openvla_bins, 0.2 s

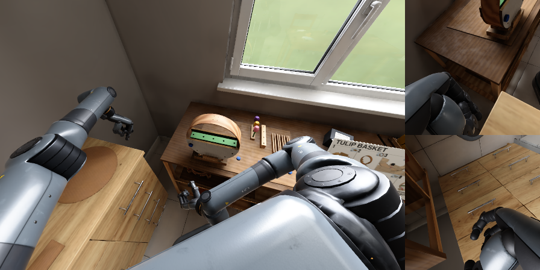R -79 249 648, -44 -58 69, -55 78 31, 19, tips 17 22 108, 26 71 109, 6 44 75, -13 40 66. L -396 12 700, -13 89 43, -66 24 -71, 0, tips 24 -44 81, 24 -48 124, 6 -44 75, -13 -40 67. Base. Head -22 51. Camera 743, 0 -63 -77

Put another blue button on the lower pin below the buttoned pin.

171 126 137 117 124 112 52 128 128 128 128 128 128 128 128 128 128 128 128 128 128 128 128 128 128 0 128 128 128 128 128 128 128 128 128 128 128 128 128 128 128 128 128
